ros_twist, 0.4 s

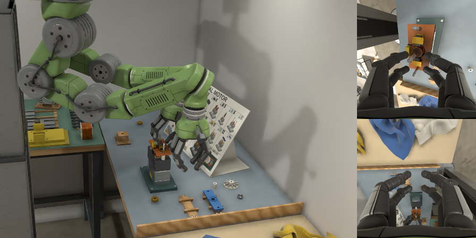R 392 -377 1074, -1 0 -100, -100 0 1, 20, tips 18 -18 147, 18 18 146, -18 18 147, -18 -18 147. L 406 -50 976, -31 -1 -95, 95 2 -31, 33, tips 18 24 147, 18 -24 147, -18 -24 147, -18 24 147. Base. Camera 18 -1387 1703, 28 86 -42, 96 -28 7

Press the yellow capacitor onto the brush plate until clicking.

right_twist: {linear: {x: -0.003, y: 0.001, z: 0.002}, angular: {x: 0.00, y: 0.00, z: 0.00}}
right_gripper: {position: 0.020}
right_thumb: {thumb_x: 0.000, thumb_y: 0.000, thumb_z: 0.000}
right_index: {index_x: 0.000, index_y: 0.000, index_z: 0.000}
right_middle: {middle_x: 0.000, middle_y: 0.000, middle_z: 0.000}
right_ring: {ring_x: 0.000, ring_y: 0.000, ring_z: 0.000}
left_twist: {linear: {x: -0.003, y: 0.001, z: -0.041}, angular: {x: 0.00, y: 0.00, z: 0.00}}
left_gripper: {position: 0.033}
left_thumb: {thumb_x: 0.000, thumb_y: 0.000, thumb_z: 0.000}
left_index: {index_x: 0.000, index_y: 0.000, index_z: 0.000}
left_middle: {middle_x: 0.000, middle_y: 0.000, middle_z: 0.000}
left_ring: {ring_x: 0.000, ring_y: 0.000, ring_z: 0.000}
cmd_vel: {linear: {x: 0.000, y: 0.000}, angular: {z: 0.000}}
